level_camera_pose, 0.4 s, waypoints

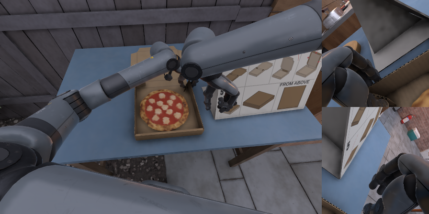R 185 398 269, -6 95 -29, 100 7 1, 26, tips 17 25 124, 25 68 125, 6 68 125, -13 40 66. L 134 502 466, 15 99 3, -97 15 -18, 26, tips 17 -21 123, 25 -62 125, 6 -64 125, -13 -41 67. Base. Head 12 56. Camera 1344, 0 83 56, 100 0 0
R546600317494595471600507501026t500500500i500500500m500500500r500500500 L534625367515599503403515482026t500500500i500500500m500500500r500500500 B500500500 E500500

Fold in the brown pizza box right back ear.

Ri500500499 L534626366512599502402513482010t501485497i500508498m500506497r500500497 E500499
